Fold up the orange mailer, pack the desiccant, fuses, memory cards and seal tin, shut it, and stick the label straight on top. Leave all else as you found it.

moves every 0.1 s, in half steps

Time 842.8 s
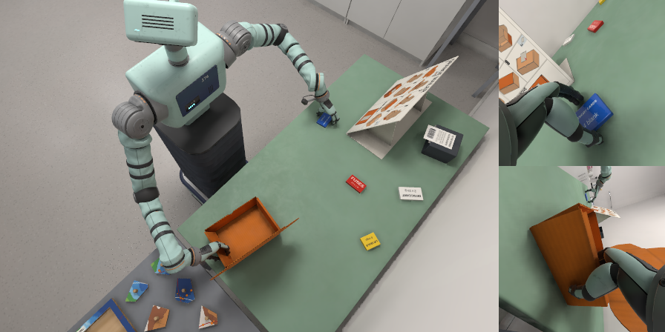C565 R461777284541588476576481562023t513523604i517560605m503557605e389753339 L577783438500600500421500561067t512500604i518420605m503421605e523729516

R493500496t501516495i500491498m500493498
R494500497t501514495i500492498m500494497
R494500497i500493498m500494497
R494498497t501509497i500492498m501492497
R496498499i500493498
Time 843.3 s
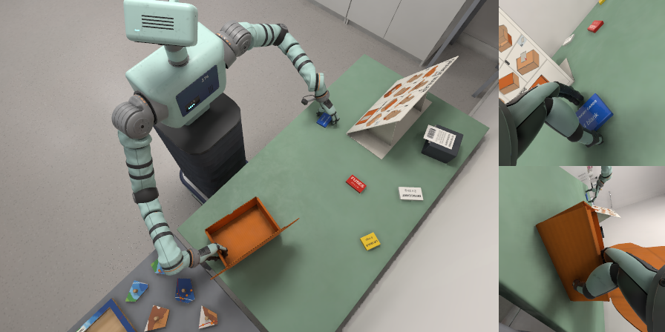C565 R459778283541588476576481562005t513534601i518551603m503551603e389753338 L577783438500600500421500561067t512500604i518420605m503421605e523729516

R496500499t501510497
R496502499t502512496i499494498m500493498
R496506499i499493498
R497510500t502514494i499491497m500491497
R499514499t503516493i500489496m500490496
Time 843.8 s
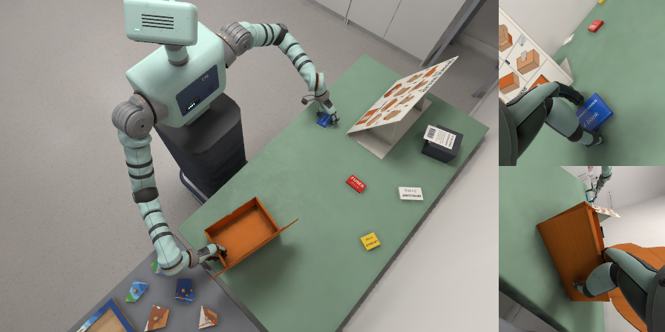C565 R459779283541588475576481562004t512534602i517551603m504551604e389753338 L577783438500600500421500561067t512500604i518420605m503421605e523729516

R497516497t503519491i500487495m500489495
R499518499
R499518499t504518492
Rt505520490m501491496
hold
